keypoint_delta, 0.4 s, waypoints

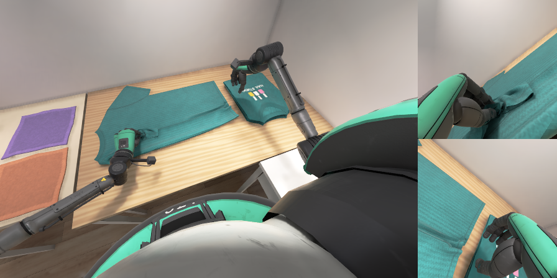R 138 420 541, 0 100 0, -35 0 94, 40, tips 15 19 124, 21 74 125, 4 74 125, -13 75 122, -28 77 109. L -315 537 341, -14 78 61, 16 63 -76, 0, tips 16 -39 126, 21 -53 126, 3 -48 126, -13 -47 122, -28 -49 109. Base. Head -20 56. Camera 573, 1 85 52, 100 -2 0

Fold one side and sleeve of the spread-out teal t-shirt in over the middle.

R499512497493500518507500481t500512500i500489500m500488500r500488500l500488500 L498483505503508486501505495t502478491i499513495m501507496r500499500l500500500
